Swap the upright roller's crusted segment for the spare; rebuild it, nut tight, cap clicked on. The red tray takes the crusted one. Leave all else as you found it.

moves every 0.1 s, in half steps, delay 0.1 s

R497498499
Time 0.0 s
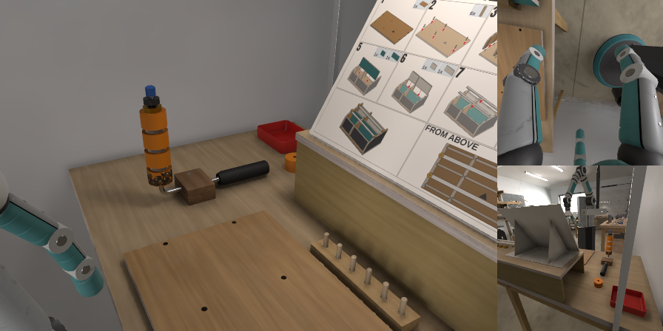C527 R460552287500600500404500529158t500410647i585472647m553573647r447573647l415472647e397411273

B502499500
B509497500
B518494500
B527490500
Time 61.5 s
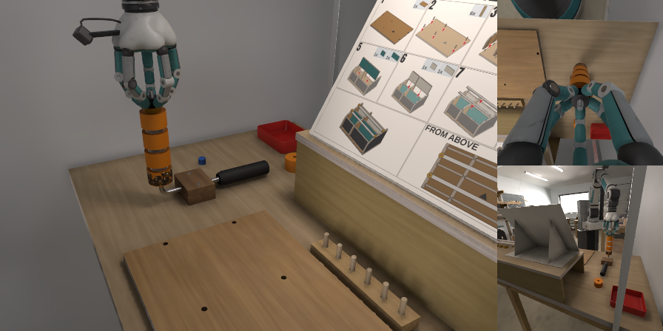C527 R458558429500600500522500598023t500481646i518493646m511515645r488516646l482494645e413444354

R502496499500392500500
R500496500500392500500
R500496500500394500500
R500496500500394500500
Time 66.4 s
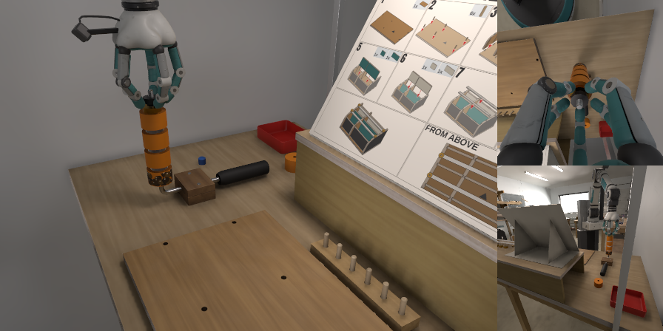C527 R458557430500600500569500572037t500474647i525492646m515522646r484521647l475492646e413444354

R501498497500608500500
R499498498500608500500
R499498498500606500500
R499498498500606500500
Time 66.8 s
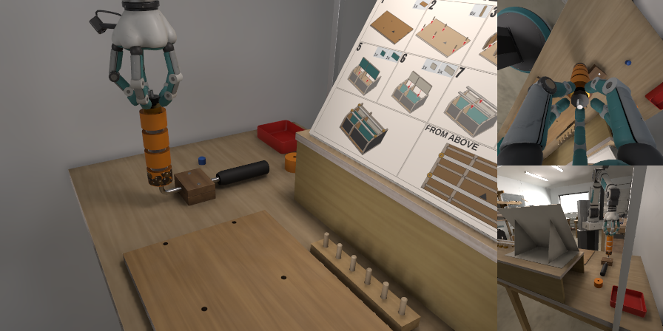C527 R458557430500600500600500501037t500474647i525492646m515522646r484521647l475492646e413444354

R501498497500608500500
R501500497499608498500
R499500498499606498500
R499498498502606499500t500502500i499501500m500499500r501498500l501500500
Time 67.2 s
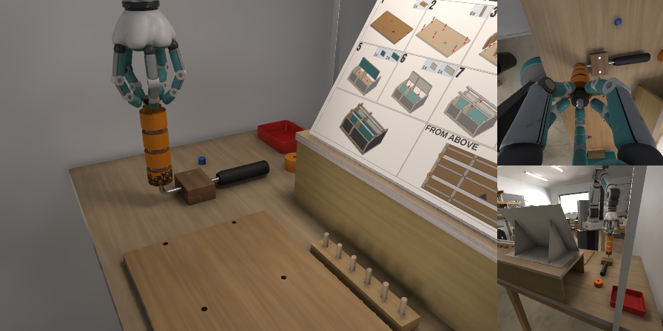C527 R458557430500600499570500429037t500474647i525492646m515522646r484521647l475492646e413444354

R501498497502608499500t500506500i496502500m498496500r503496500l504501500
R501498496500604500500
R499498498500590500500t500505500i495501500m497497500r504496500l504502500
R499498498500572500500t500501500i496501500m497497500l504502500
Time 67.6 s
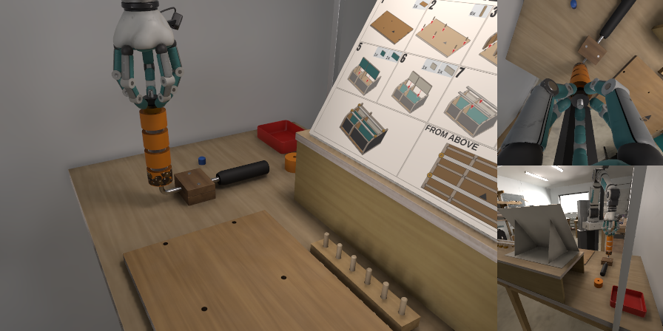C527 R458557429500600500501500400029t500478647i522493647m514519646r487518647l478493646e413444354

R499498498500550500500t500504498i495502498m497496498r504495497l505502498
R501498497500528500500t500511494i485505491m492488492r509487491l514504492
R499498498500504500500t500517490i479507486m487483487r512482486l520506487
R499498498500484500500t500513493i483506490m489487491r509486490l516504491
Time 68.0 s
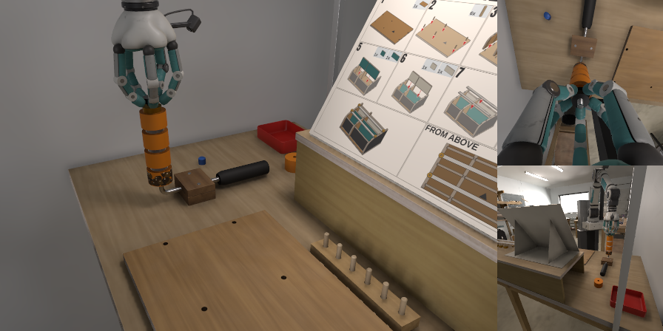C527 R458557430500600500469500405024t500481646i519493646m513516645r489516646l481494645e413444354

R499496498500460500500
R499496498500440500500i484504491
R499496498500418500500m491488492r510487491
R499496498500402500500
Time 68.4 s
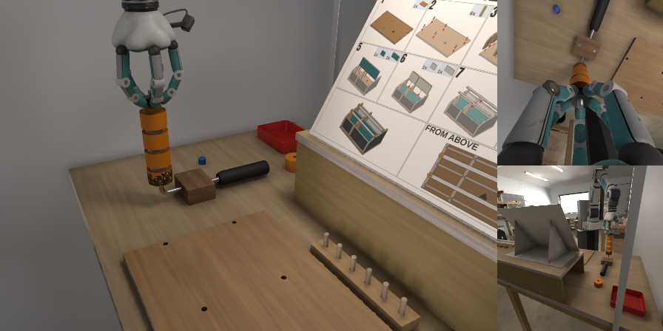C527 R458557430500600499504499400023t500481646i519495646m512516645r488515646l481494645e413444354

R499496498501394502500t500513493i482504490m490486491r511486490l516505491
R499496498501392502500t500515492i480504488m488484489r512484488l518506489
R499496498500392500500t500516491i477505486m487482487r514482486l521506487
R499496498502394499500t500517490i476505485m486481486r515481485l522506486
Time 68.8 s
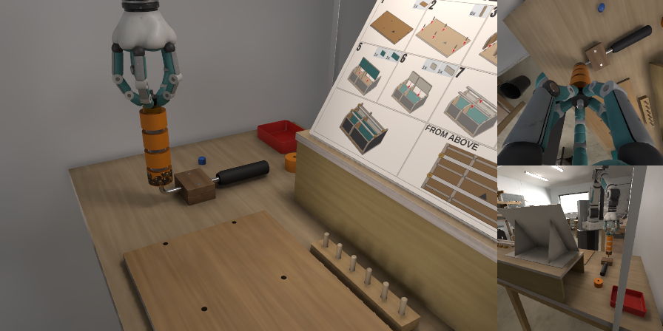C527 R458557430500600500573500432023t500481646i519494645m512516645r489515646l481494645e413444354

R499496498500394500500
R499494498500392500500
R499496498500392500500
R499496498500394500500
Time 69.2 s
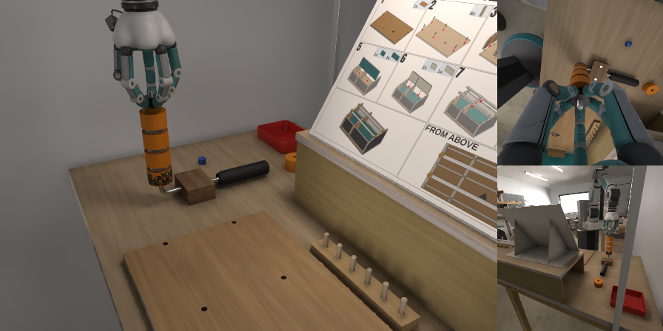C527 R458557429500600500600500505022t500481646i519495645m512516645r489515645l481494645e413444353

R499494498500394500500
R499496498501392502500
R499496498501392502500
R499494498500392500500
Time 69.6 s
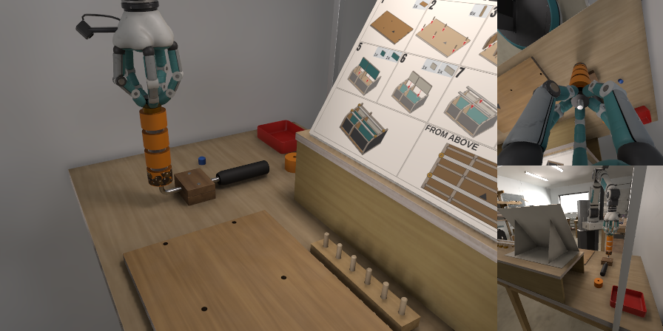C527 R458557429500600500566500575022t500481646i519495645m511516645r488515645l481494645e413444353

R499496498500392500500
R499496498500394500500
R499494498500394500500i477504485
R499494498500392500500
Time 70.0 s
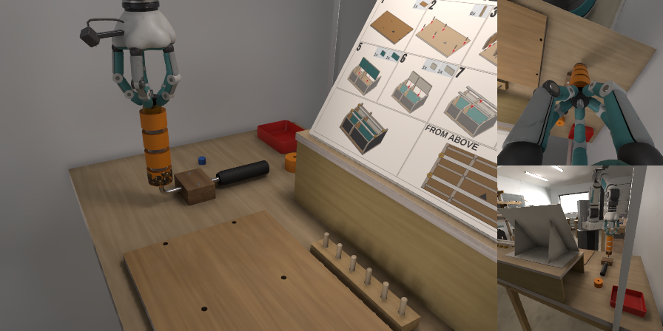C527 R458557429500600500492500600022t500481646i519494645m511516645r488515645l481494645e413444354

R499496498500392500500
R499496498500392500500
R499494498500394500500
R499494498500394500500
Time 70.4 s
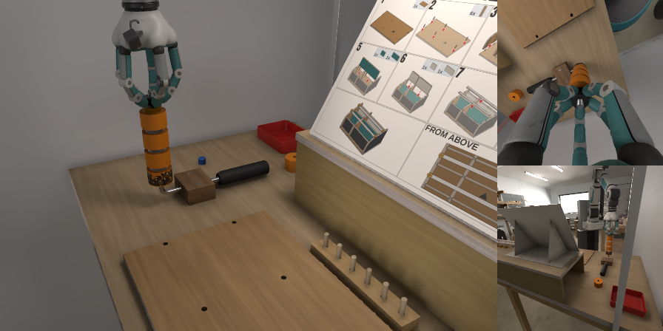C527 R458557430500600500423500564022t500481646i519494645m511516645r489515645l481494645e413444354

R499496498500392500500
R499496498500392500500i476503485m486482486r515482486
R499494498501392502500
R499494498501396502500
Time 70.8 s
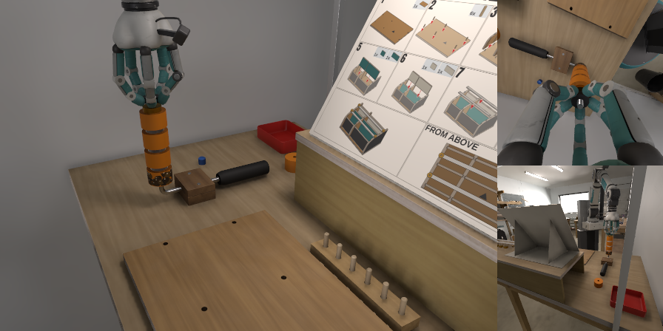C527 R458557430500600500401500489022t500481646i519494645m512516645r489515645l481494645e413444354

R499496498500410500500
R499496498500428500500
R499496498500450500500
R499496498500470500500t500512493i483501490m490488491r510488491l515504491
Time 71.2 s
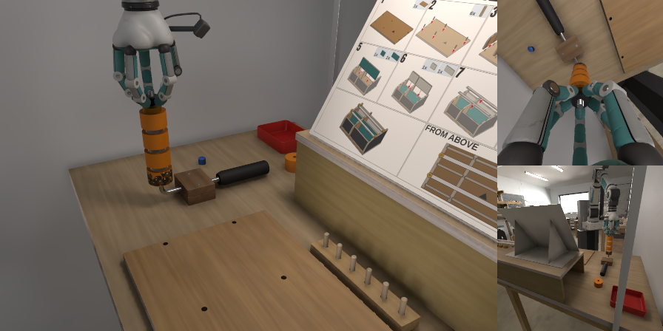C527 R458557430500600500425500434022t500481646i519494645m512516645r489515645l481494645e413444354

R499496498502486499500i483501491m490489492l515504492
hold
R499496498500500500500r510488492
hold
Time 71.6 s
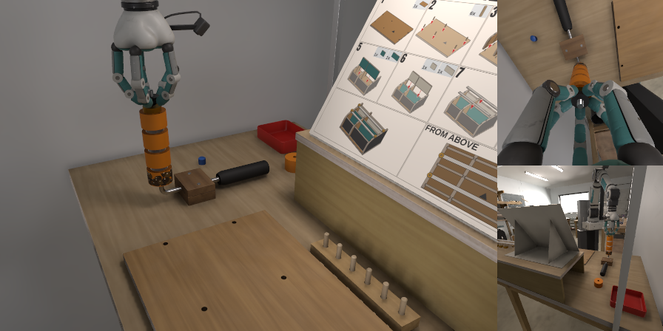C527 R458557430500600500432500427023t500481646i519493646m512516645r489515645l481494645e413444353

Rt500510495i487501493m492491494r508491494l512503494
R499496498500498500500t500503499i495500498m497497498r503497498l504501498
Rt500499500i501500500m500501500r499500500l499500500
R499496498500508500500
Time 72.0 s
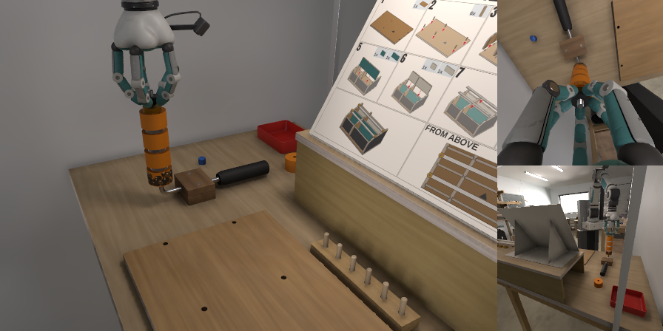C527 R458557430500600500432500426024t500480646i520493646m512516645r489516646l480494646e413444354

R499496498500522500500t500499500m500501500r500501500
R499498498500542500500i500500499m500500499r500501499l499500499
R501498497500562500500t500497499i502499499m501502499r498503499l497499499
R501498497500582500500t500497499i503499500m501502499l497499500
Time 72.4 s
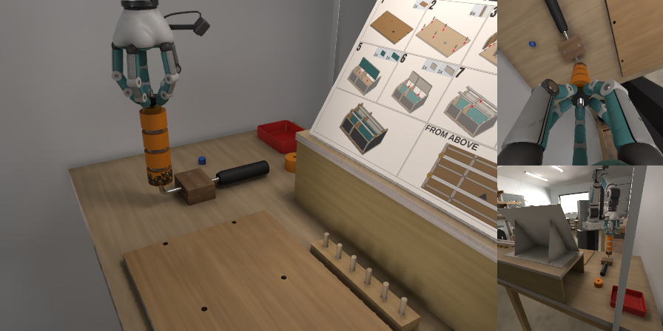C527 R458557430500600500417500444028t500478647i521493646m514518646r488517646l479494645e413444354

R501498497500598500500t500497499l498499500
R499498498500606500500t500498500m501501501r499502501l499499501
R499500498500608500500m501501501r499502501l499499501
R499500498500606500500t500499501i501500501m501501501r499502501
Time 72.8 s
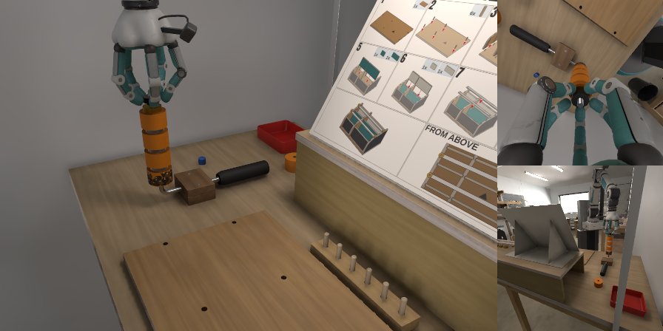C527 R458557430500600500401500513034t500475646i524492646m515520645r486520646l477493645e413444354

R501498497500606500500r499501501l499500501
R501498497500608500500m500501501
R501498497500608500500i501500500
R499498498500606500500m500501501
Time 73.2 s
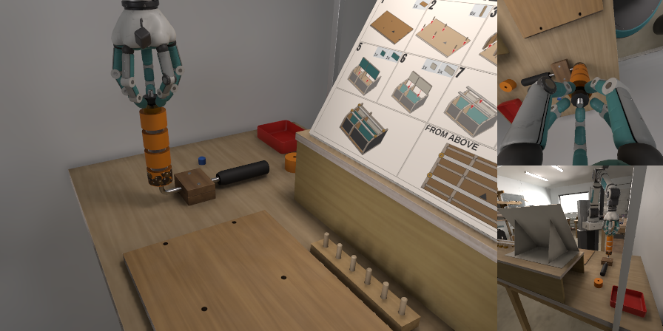C527 R458557430500600500440500580036t500474646i525492647m515521646r485521647l475492647e413444354

R499498498500606500500
R499498498500608500500
R501498497500608500500
R501498497500606500500
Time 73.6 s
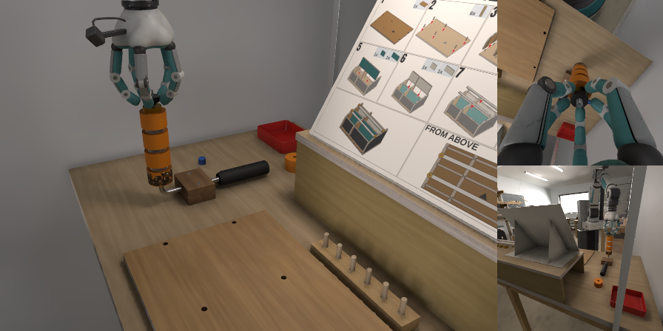C527 R458557430500600500516500599037t500474647i525492647m515522647r485521647l475492647e413444354

R501498497500606500500
R499498498500608500500
R499498498500608500500
R499498498500606500500
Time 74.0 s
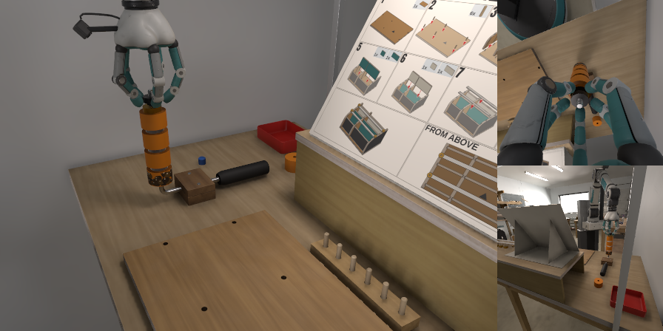C527 R458557430500600500582500557037t500474647i525492647m515522647r485521647l475492647e413444354

R501500497500606500500
R501500496500608500500
R501498496500608500500
R499496498499606498500
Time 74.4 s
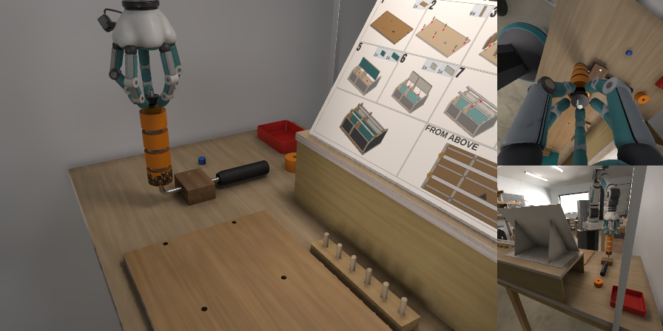C527 R458557429499600500598500481037t500474647i525492647m515522647r485521647l475492647e413444354

R499498498499606498500
R499500498502606499500
R501498497502608499500t500502500i498500500m499498500r501498500l502500500
R501498497500608500500t500505500i495501500m497495500r503496500l505501500
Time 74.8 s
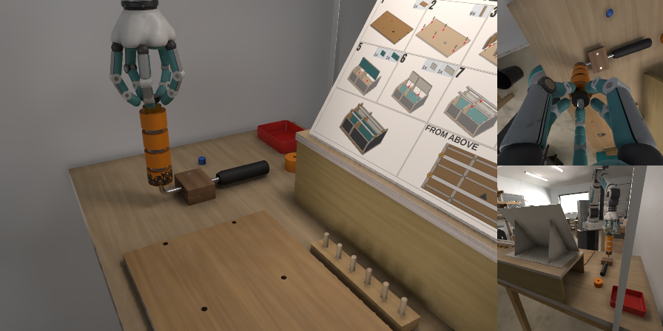C527 R458557430500600500555500417037t500474647i525492647m515521647r485521647l475492647e413444353

R499498498500604500500r503496500
R499498498500590500500t500505500i495502500m497495500r503496500l505502500
R499498498500572500500t500502499i497501498m497497498r502497498l503501498
R501498497500550500500t500507496i489504494m492490493r507491494l511504494
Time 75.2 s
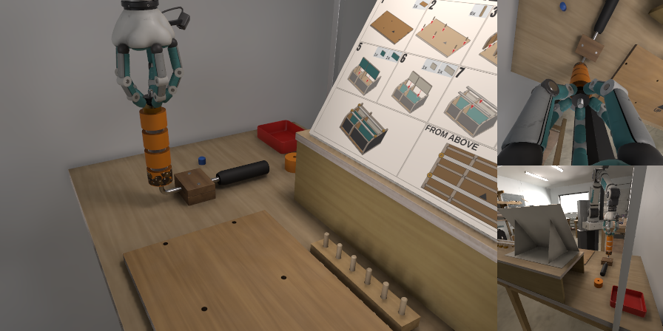C527 R458557430500600500487500401027t500479647i521493647m514517648r488517647l480493647e413444353

R501498497500528500500t500514492i481507488m486483487r512484488l519506488
R499498498500504500500t500513494i484506491m487485489r510486491l517505491
R499496498502484499500t500512494l516505491
R499496498502460499500t500511494
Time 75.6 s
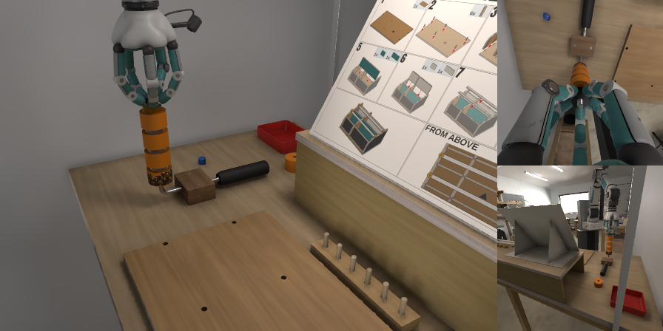C527 R458557430500600500472500404023t500481646i519494645m513516646r489515645l482493645e413444353

R499496498500440500500i484504491l515506491
R499496498500418500500m489484489l515507491
R499496498500402500500
R499496498500394500500t500512493i483504490m488483488r511486490l516508490
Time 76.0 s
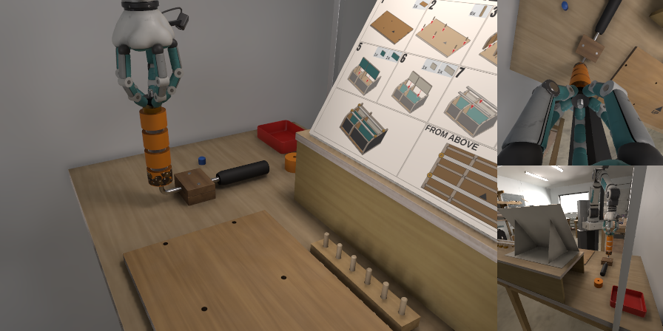C527 R458557430500600500522500402023t500481645i519494645m512516646r488515645l482493645e413444353

R499496498500392500500t500514492i481504489m486481486r513484488l518508488
R499496498500392500500t500515491i478505487m485479484r514482486l521509486
R499496498500394500500t500516490i477505486m484478483r515481485l522509485
R499496498500394500500
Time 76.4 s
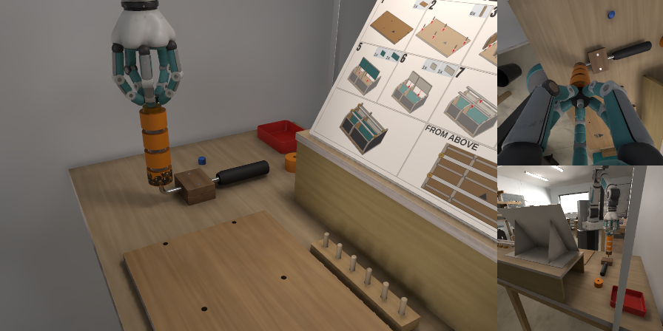C527 R458557429500600500585500448023t500481645i519494645m513516646r489515645l482494645e413444353

R499496498501392502500t500516491
R499496498501392502500
R499496498500392500500
R499496498500394500500
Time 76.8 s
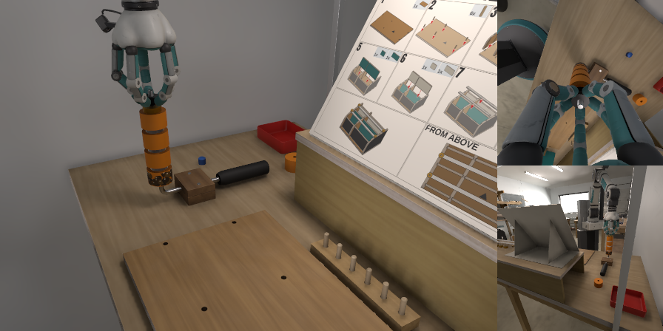C527 R458557429500600500597500525023t500481645i518494645m513516646r489515645l482494645e413444353

R499496498500394500500
R499496498500392500500
R499496498500392500500i478504487m484479484l521510486
R499496498500392500500
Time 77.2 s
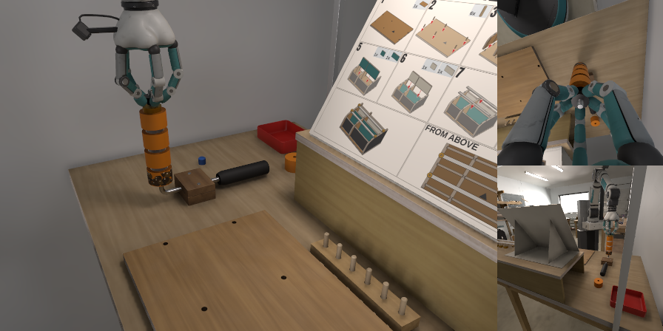C527 R458557429500600500550500587023t500481645i518494645m513516646r489515645l482494645e413443353

R499496498500394500500
R499496498500394500500
R499496498498392501500
R499496498498392501500
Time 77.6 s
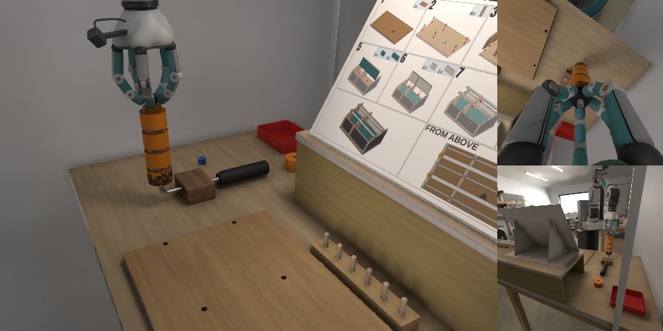C527 R458557429500600500473500596023t500481645i518494645m513516646r489515645l482494645e413444353

R499496498500392500500
R499496498500394500500
R499496498500394500500
R499496498500392500500
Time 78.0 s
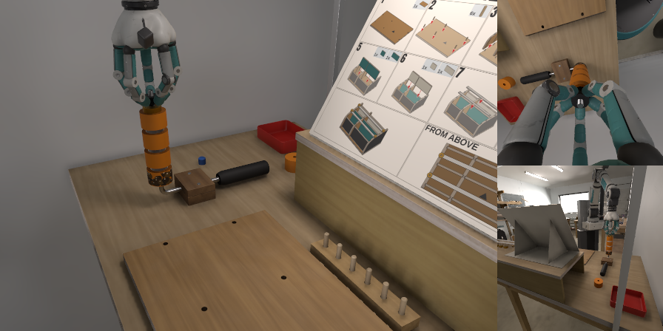C527 R458557430500600500412500547023t500481645i518494645m513516646r489515645l482494645e413444353

R499496498500392500500
R499496498500392500500
R499496498500396500500t500517490m483480484r515482486l521511486
R499496498500410500500
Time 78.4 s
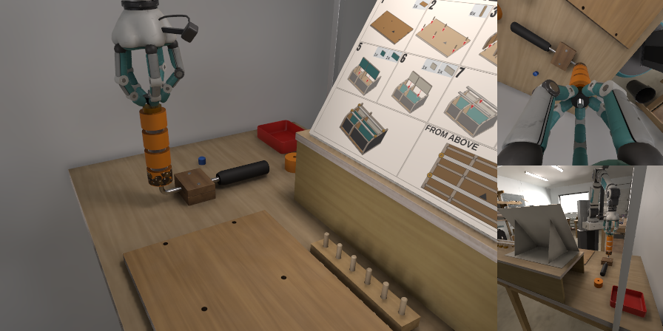C527 R458557430500600500405500470023t500481645i518494645m513516646r489515645l482494645e413444353

R499496498500428500500
R499496498500450500500
R499496498500470500500t500514492i481503489m485482486r512484488l518509489
R499496498500486500500t500511494i485502492m487486489r510488492l514508492
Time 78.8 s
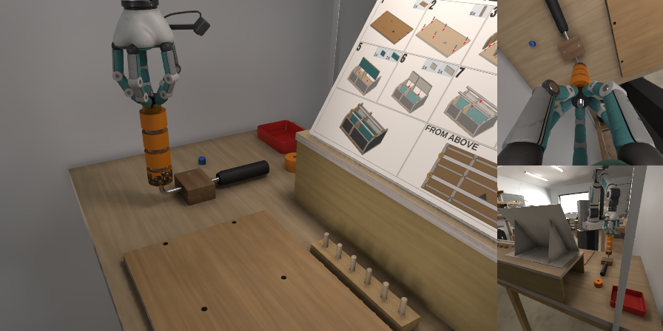C527 R458557430500600500429500429023t500481645i518494645m513516646r489515645l482494645e413444354

hold
hold
R499496498501498502500t500509495i488502494m490489492r507490494l511506494
Rt500503499i496501498m497496498r503497498l504502498
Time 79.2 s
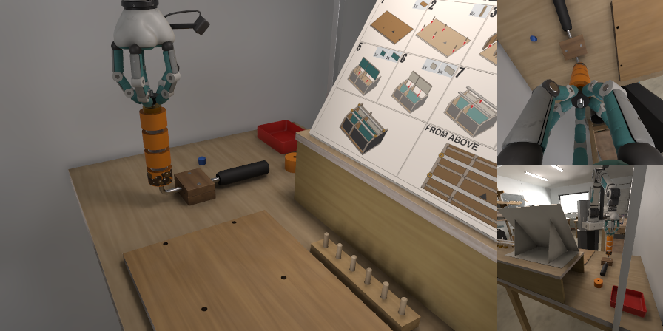C527 R458557430500600500432500427024t500481645i519494645m513516646r489516645l482494645e413444354

R499496498500508500500t500499500i501500500m501500500r500500499l499500500
R499496498499524498500r500501500
R499498498500542500500m500500499l499500500
R501498496502560499500t500499500i500500499m499501500r499500500
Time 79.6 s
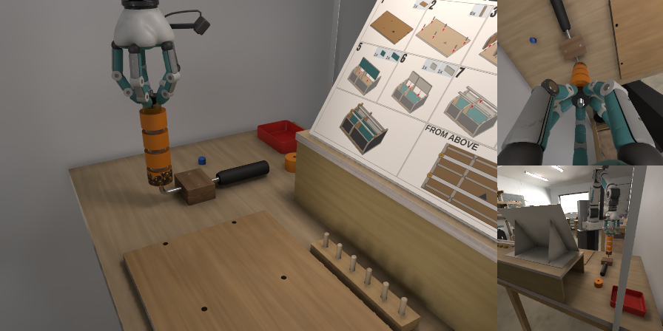C527 R458556430500600499424500435027t500479646i521493646m515517647r489517646l480494646e413444354

R501498496500582500500t500498500i502499500m501503500r498502500l497499500
R499498498500598500500t500497500i503499500m501503500r497502500
R499500498500606500500t500498499r498501499
R501500497500608500500i501500500r498501500l498499500
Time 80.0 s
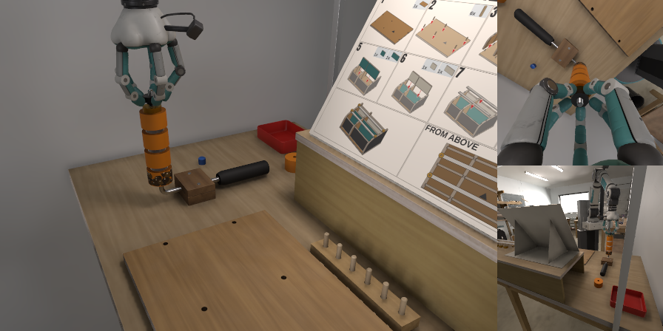C527 R458556430500600500400500493032t500476646i523492646m515520646r487519646l478493646e413443353

R501498497500608500500t500499500i501500500r499501500l498499500
R501498497500606500500m500501500r499502501l498499501
R499498498500606500500t500498501i501500501r499502501
R499498498500608500500i501500501l499499501
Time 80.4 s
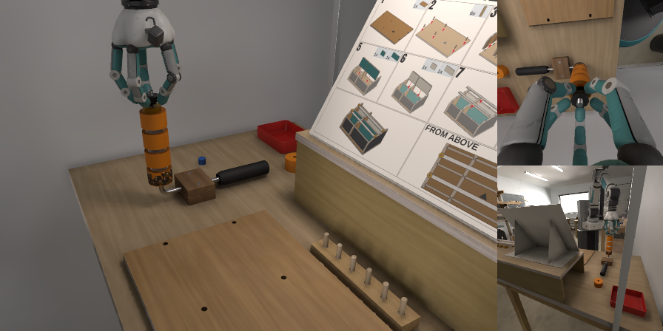C527 R458556430500600500425500566035t500475646i524492646m515521646r485520646l476492646e413443353

R499498498500608500500
R501498497500606500500i501500500
R501498497500606500500
R501498497500608500500
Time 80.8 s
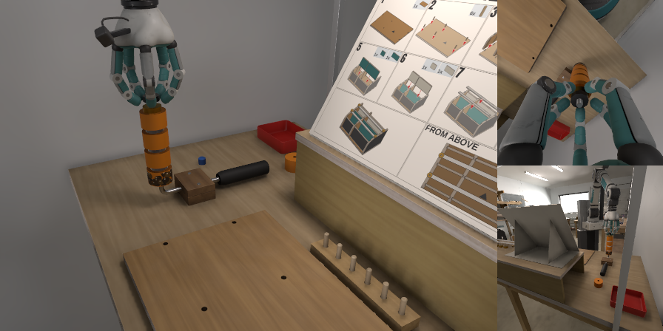C527 R458556430500600500496500600036t500474646i525492647m515521646r485521646l475492647e413443353

R499498498500608500500
R499498498500606500500
R499498498500606500500
R501498497500608500500
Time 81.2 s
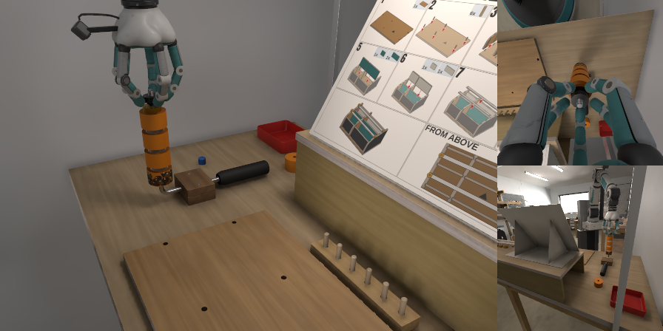C527 R458556430500600500569500573036t500474646i525492647m515521646r485521646l475492647e413444353

R501500497500608500500
R501500497502606499500
R499498498502606499500
R499496498500608500500
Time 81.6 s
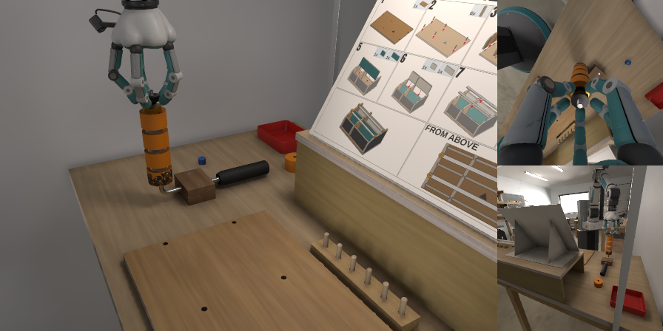C527 R458556430500600500600500501036t500474646i525492647m515521646r485521646l475492647e413443353

R499498498500608500500
R501500497500606500500
R501498497500606500500
R501498497500608500500t500501500i498501500m499499500r501499500l502501500
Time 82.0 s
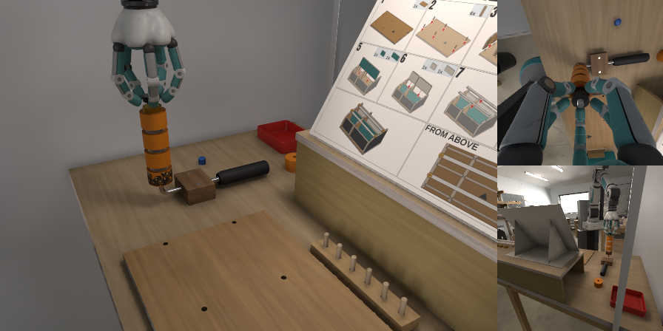C527 R458556430500600500571500429036t500474646i525492647m515521646r485521646l475492647e413444353

R499498498500608500500t500504500i495502500m497496500r502496500l505502500
R499498498500604500500
R499498498500590500500t500504500i495502500m497496500r503496500l505502500
R499498498500572500500t500504500i496501500m500499500r503497500
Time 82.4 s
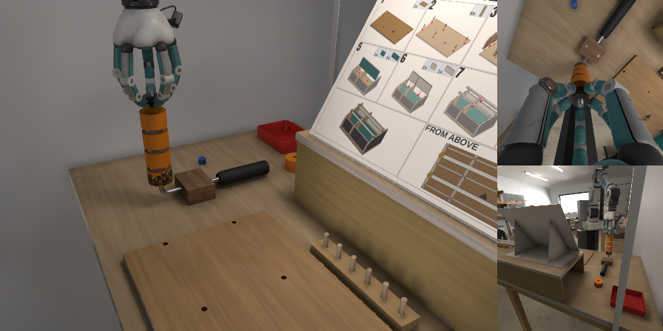C527 R458556430500600500500500400030t500477646i521493647m513518647r487518647l479493647e413444353

R499498498500548500500t500503498i494502497m496495497r503496497l506502497
R501498497500528500500t500509495i485505491m490487491r508487491l515505491
R501498497500506500500t500516490i477509484m485480484r513479484l523507484
R499498498500484500500t500516491i476509484m485480485r513479485l524507484
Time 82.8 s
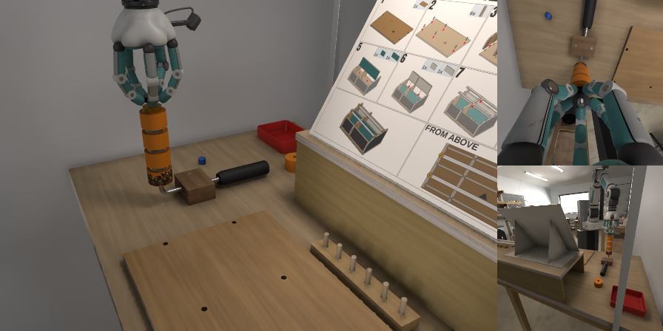C527 R458557430499600500469500405025t500480645i519493646m512516646r489517645l482494646e413444353

R499496498502460499500
R499496498502440499500i478509485m487480486l522508485
R499496498500418500500t500510495i484506491m492485492r509486492l515507491
R499496498500402500500m493485492r509487492
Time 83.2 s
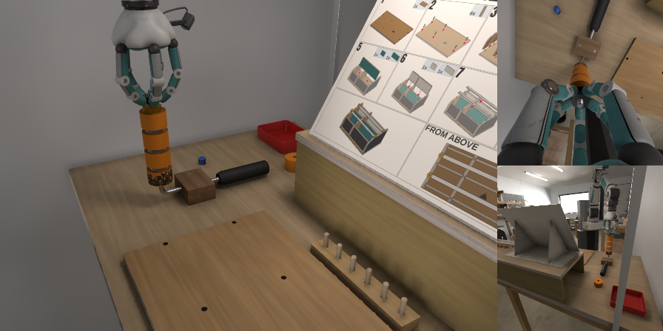C527 R458557430500600500503500400023t500480645i519494645m510517645r488516645l483493645e413444353

R499496498500394500500i483505490m493484491r510486491l516508490
R499496498500392500500t500513493i480506488m491481488r512483488l519508488
R499496498500392500500t500515492i478507486m489480486r513481486l521509486
R499496498500392500500t500515491i477508485m488479485r513480485l522509485
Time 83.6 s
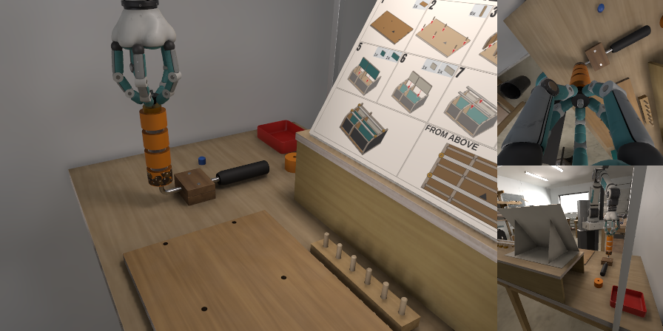C527 R458557429500600500573500432024t500480645i519494646m511516646r489516645l483494646e413444353

R499496498500394500500
R499496498501394502500m489479485
R499496498501392502500
R499496498500392500500
